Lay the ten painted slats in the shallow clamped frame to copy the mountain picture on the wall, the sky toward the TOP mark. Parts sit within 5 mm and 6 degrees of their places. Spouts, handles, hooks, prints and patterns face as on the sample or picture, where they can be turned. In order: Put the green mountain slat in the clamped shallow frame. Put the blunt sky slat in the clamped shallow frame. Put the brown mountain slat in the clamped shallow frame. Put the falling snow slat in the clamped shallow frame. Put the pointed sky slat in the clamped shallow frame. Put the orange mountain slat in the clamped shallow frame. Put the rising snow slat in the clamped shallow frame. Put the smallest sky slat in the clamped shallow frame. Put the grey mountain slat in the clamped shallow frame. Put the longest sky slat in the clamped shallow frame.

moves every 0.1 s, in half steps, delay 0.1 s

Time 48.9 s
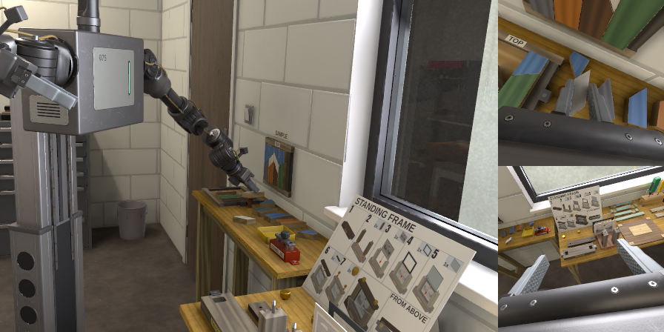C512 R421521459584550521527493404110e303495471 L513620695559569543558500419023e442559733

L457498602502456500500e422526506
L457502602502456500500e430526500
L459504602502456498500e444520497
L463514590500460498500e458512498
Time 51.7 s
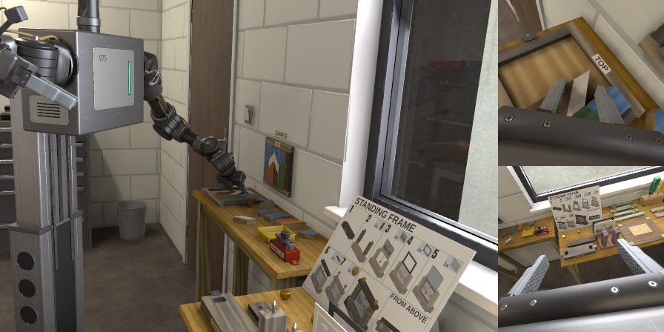C512 R421521459584550521527493404110e303495471 L498631730530568567591500459054e423565735

hold
L500492500
L500480500
L504472496500504500500
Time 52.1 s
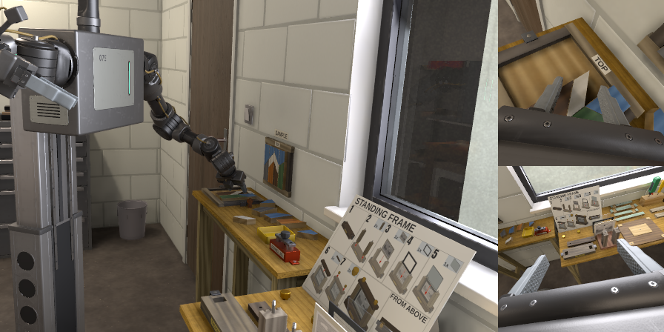C512 R421521459584550521527493404110e303495471 L498630730530568567591500459057e423566735

L513476489498512500500
L527484481498522502500
L539492474496530502500
L548496469494536502500
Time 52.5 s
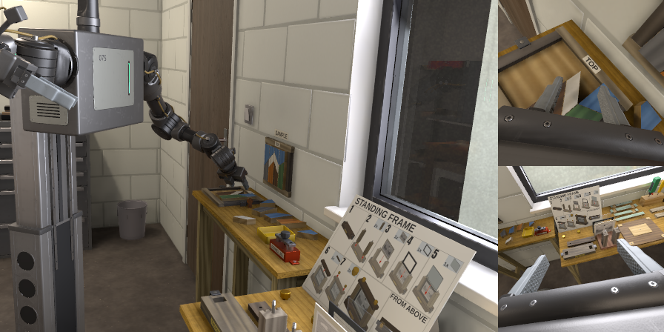C512 R421521459584550521527493404110e303495471 L501626727535569563587500451057e422565735

L548500467494538504500
L548500465494540504500
L546500466494538504500
L548500467494538504500
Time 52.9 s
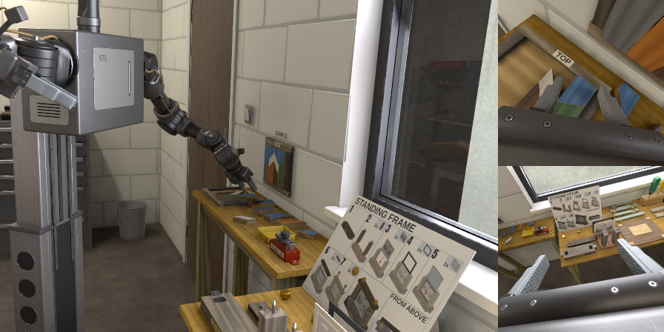C512 R421521459584550521527493404110e303495471 L512626720549573548569500428057e428559738

L548500465496538504500
L548500465496540506500
L548500465496540506500
L548500465496540506500
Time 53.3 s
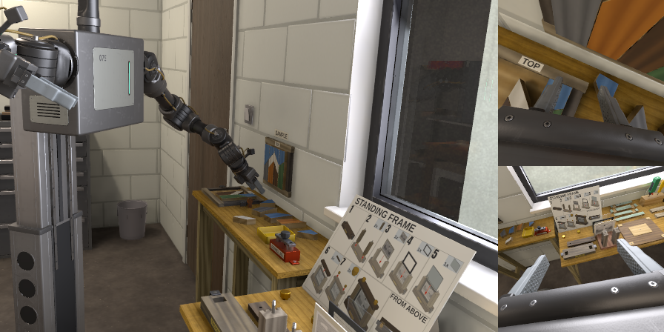C512 R421521459584550521527493404110e303495471 L521626713557576532549501413057e434555739

L548500465496538506500
L542502470496534506500
L535510476496526504500
L521512485498518502500
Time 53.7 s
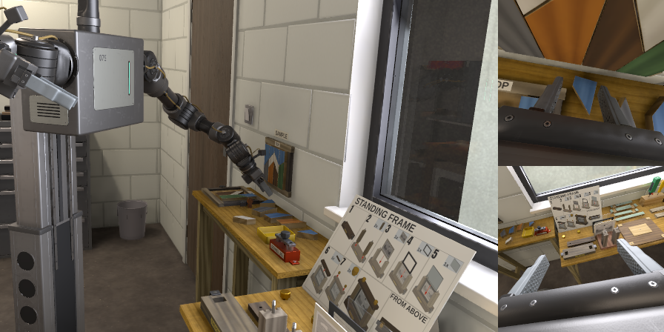C512 R421521459584550521527493404110e303495471 L529627708559578518529500404057e438554738

hold
hold
hold
hold
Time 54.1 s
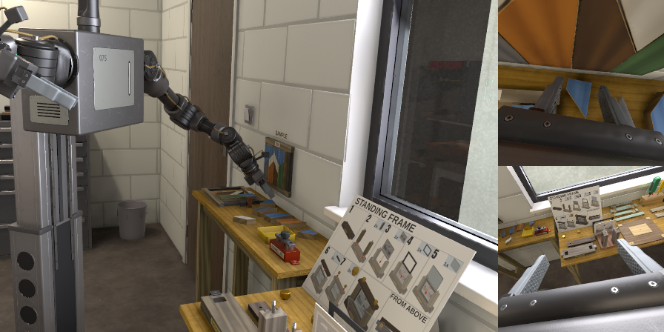C512 R421521459584550521527493404110e303495471 L530628707560579515524500403057e439555738

L508516502
L514532503
L512536503
L504524502
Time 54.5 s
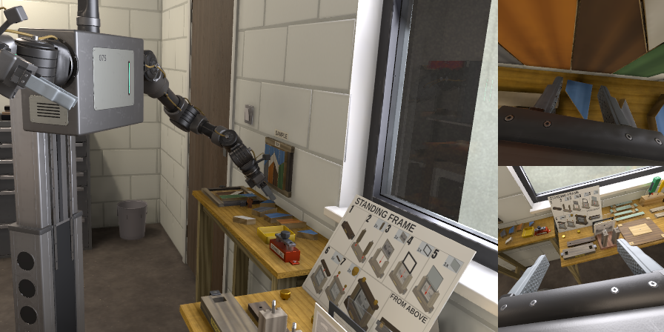C512 R421521459584550521527493404110e303495471 L532632707560579515524500403057e440557736

hold
hold
L498500500
hold
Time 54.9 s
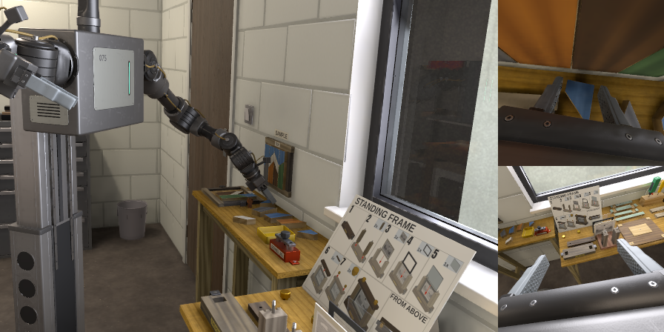C512 R421521459584550521527493404110e303495471 L532634707560579515524500403057e440558735

hold
L500500500500500500480
L500500500
hold
hold
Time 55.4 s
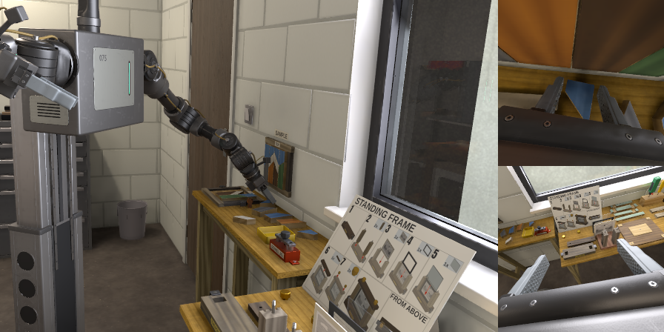C512 R421521459584550521527493404110e303495471 L532634707560579515524500403045e440558735

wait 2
L500496500
L500490500500500500490
L500478500
L500466500
